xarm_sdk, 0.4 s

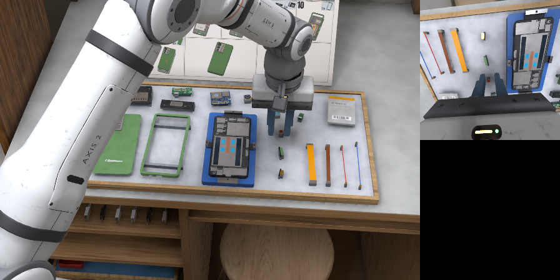R 581 -303 55, 1 -1 -100, -11 99 -1, 20. Base. Camera -281 -346 912, 68 14 -72, 19 -98 -1
arm.set_servo_cartesian([580.7, -303.4, 54.9, -179.6, 0.4, -173.6])
arm.set_gripper_position(158)
base.move(0.0, 0.0, 0.0)

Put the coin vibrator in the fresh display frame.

arm.set_servo_cartesian([596.2, -306.2, 51.4, -180.2, 0.1, -173.6])
